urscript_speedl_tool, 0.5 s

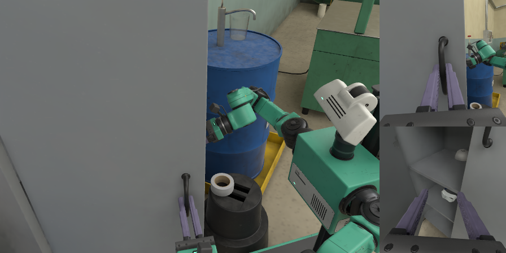R -34 709 856, -90 39 -17, -14 9 99, 57. L -16 597 509, -18 -18 97, 98 0 18, 11. Camera 1648, -1 59 80, 100 1 0

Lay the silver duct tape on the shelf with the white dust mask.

speedl(in_tool([-0.149, -0.027, 0.136, 0.53, -0.29, 0.40]), a=5) # right
rq_move(73) # right
speedl(in_tool([0.000, 0.000, 0.000, 0.00, 0.00, 0.00]), a=5) # left
rq_move(255) # left
